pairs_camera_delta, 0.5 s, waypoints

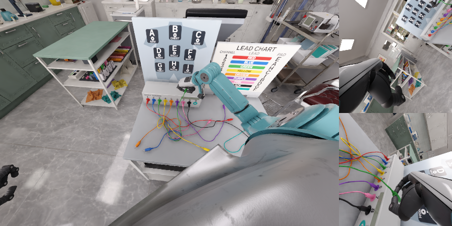R 97 -127 668, 17 30 94, -89 -36 28, 1, tips 16 36 105, 19 59 108, 6 46 62. L -488 214 360, -25 12 96, -3 99 -14, 13, tips 18 -27 107, 17 -67 108, 7 -43 74. Base. Head -33 52. Camera 598, 0 -62 -79

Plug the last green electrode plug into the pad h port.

R: position x=-35 y=-45 z=+6 rotation rx=-1.3 ry=-6.3 rz=-7.2 grip=-1 thumb thumb_x=+1 thumb_y=+7 thumb_z=-3 index index_x=+1 index_y=-8 index_z=-4 middle middle_x=+0 middle_y=-1 middle_z=+1 | L: position x=+0 y=+0 z=+0 grip=-1 thumb thumb_x=+0 thumb_y=+0 thumb_z=+0 index index_x=+0 index_y=+0 index_z=+0 middle middle_x=+0 middle_y=+0 middle_z=+0 | base forward=+0 left=+0 turn_left=+0.0 | head pan=+0.1 tilt=+0.0
